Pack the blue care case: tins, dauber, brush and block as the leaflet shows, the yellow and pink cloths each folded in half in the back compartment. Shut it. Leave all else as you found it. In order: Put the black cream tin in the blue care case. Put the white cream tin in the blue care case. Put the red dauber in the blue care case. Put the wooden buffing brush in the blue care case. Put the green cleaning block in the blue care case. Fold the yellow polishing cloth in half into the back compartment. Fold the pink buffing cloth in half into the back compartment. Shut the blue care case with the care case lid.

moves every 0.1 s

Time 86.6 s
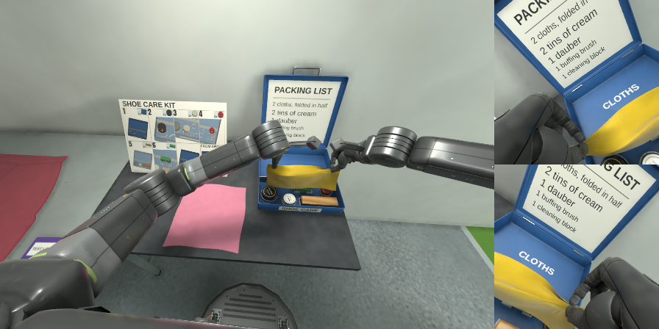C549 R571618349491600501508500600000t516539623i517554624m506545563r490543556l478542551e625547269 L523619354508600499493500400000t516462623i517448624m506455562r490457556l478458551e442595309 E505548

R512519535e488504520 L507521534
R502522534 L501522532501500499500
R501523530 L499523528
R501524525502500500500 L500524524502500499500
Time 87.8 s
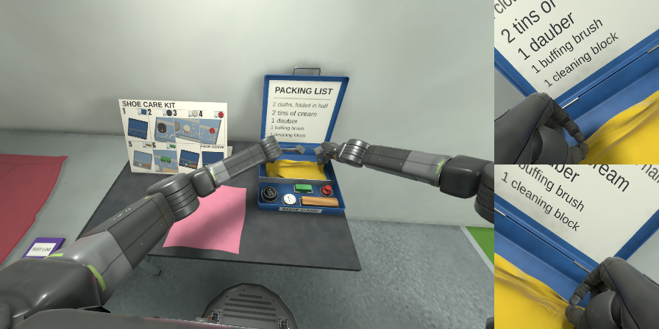C549 R575647381492599514506487599000t516539623i517555624m506545563r490543556l478542551e610564288 L526647385509599513493513401000t516462623i517448624m506455562r490457556l478458551e455596306 E505548

R501516521507501500500 L500515519507500499500e513493502
R500513519507500499500t500507498 L501511518507500499500e514490504
R500509516507500499500t500508497 L500509515506500500500e514490503
R499505509 L499505510505500500500e510493501
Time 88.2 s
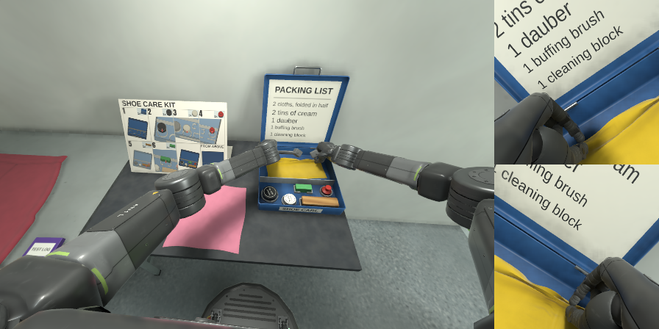C549 R576652389493597522507478597000t516539623i517554624m506545563r490543556l478542551e604572290 L526652392510597521493521403000t516462623i517448624m506455562r490457556l478458551e460593307 E505548

R500500504i501493497
R499498500
L499498498
hold
hold
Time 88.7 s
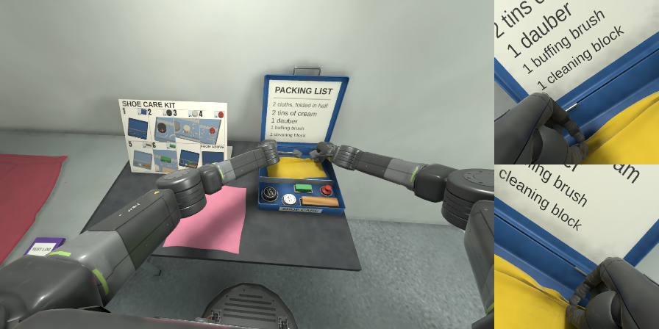C549 R576652389493597523507478597000t516540623i516554624m506545563r490543556l478542551e604573290 L526652393510597522493523403000t516462623i517448624m506455562r490457556l478458551e461592307 E505548

hold
R498498499 L498499499
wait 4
Rt500503499i500497499m500500502r500499502l500499501 Lt500496499i500503499m500500502r500501502l501501501
Rt499495501i499505501m500499507r500498506l501499503 Lt500504500i499494500m500501507r500501504l501501503
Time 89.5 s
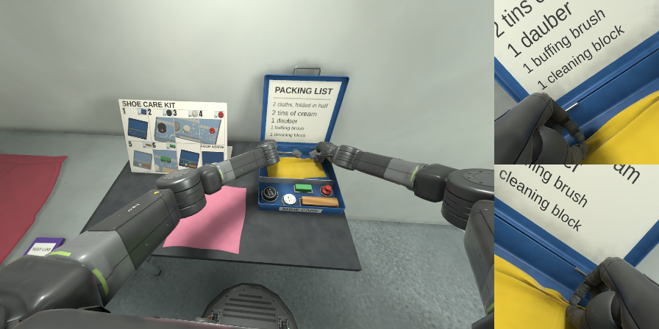C549 R575652389493597523507478597000t516540623i516554624m506545563r490543556l478542551e604573290 L526652393510597522493523403000t515462623i517447624m506455563r490457556l478458551e461592307 E505548

Rt500489501i499511501r500498505l501498507 Lt500509501i499488501m500500507r500504507l501502507
Rt500488501i499511501m500499509r500499507l501498506 Lt499510501i498486501m500501509r500502508
Rt500492501r500499505 Li499491501l500501504
Rr500499503l500499502 L499498499t500503500l500501502
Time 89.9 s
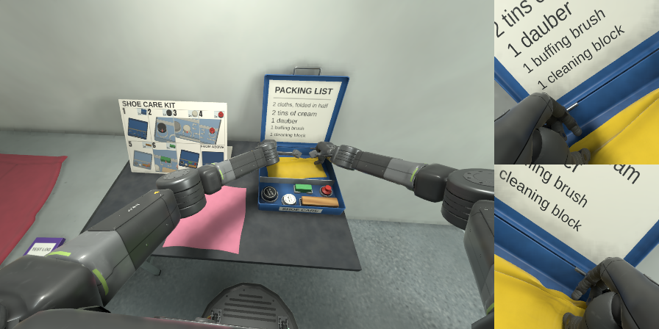C549 R575652389493597523507478597010t515529624i516565625m506543573r490540564l479539558e604573290 L526652393510597522493523403011t515471624i515435625m506456573r490460565l479460558e461592307 E505548

Rr500500502l500500502
R499497499 L499497499r500500501
R499492499 L499491499l500500501
R499484498 L498484499e494490507
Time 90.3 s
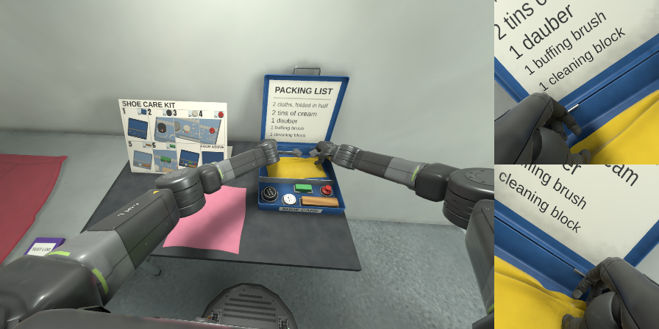C549 R575651389493597523507478597012t515528625i515566625m506543574r490540566l478539560e604573290 L526651393510597522493523403011t515472624i515434625m506457574r490460566l479461559e460592307 E505548

R499477494499500500500 L498477495499500500500e488487510
R498472489498500500500 L498472489498500500500
R498466484497500500500 L498466484497500500500
R497462481497500500500 L498462481496500500500
